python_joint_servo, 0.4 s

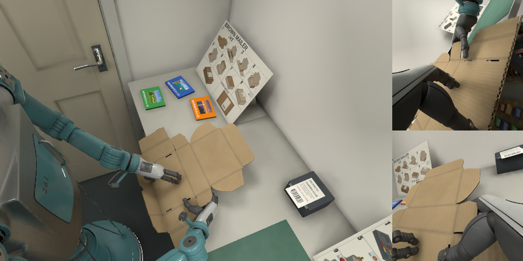R joints 22 20 -21 76 78 -47 13, 513 -100 902, -11 86 -49, 99 6 -12, 69, tips 15 5 125, 21 89 125, 4 89 125. L joints 14 17 -52 107 -18 -51 30, 429 14 882, 40 -2 -92, -78 52 -35, 90, tips 14 6 125, 21 -94 127, 4 -103 125. Torso joints 399. Base. Camera 355 -442 1781, 24 56 -79, 93 -37 2
right.servo_j([0.388, 0.357, -0.367, 1.325, 1.360, -0.814, 0.219])
right.gripper.move(0.069)
right.move_thumb(0.015, 0.005, 0.125)
right.move_index(0.021, 0.089, 0.125)
right.move_middle(0.004, 0.089, 0.125)
left.servo_j([0.237, 0.296, -0.912, 1.863, -0.305, -0.892, 0.521])
left.gripper.move(0.090)
left.move_thumb(0.014, 0.006, 0.125)
left.move_index(0.021, -0.094, 0.127)
left.move_middle(0.004, -0.103, 0.125)
torso.move(0.399)
base.move(0.000, 0.000, 0.000)

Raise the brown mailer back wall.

right.servo_j([0.380, 0.341, -0.371, 1.328, 1.348, -0.790, 0.211])
right.move_middle(0.004, 0.090, 0.126)
left.servo_j([0.377, 0.277, -0.894, 1.781, 0.057, -1.066, 0.428])
left.gripper.move(0.075)
left.move_thumb(0.015, -0.001, 0.126)
left.move_index(0.021, -0.095, 0.127)
left.move_middle(0.004, -0.100, 0.125)
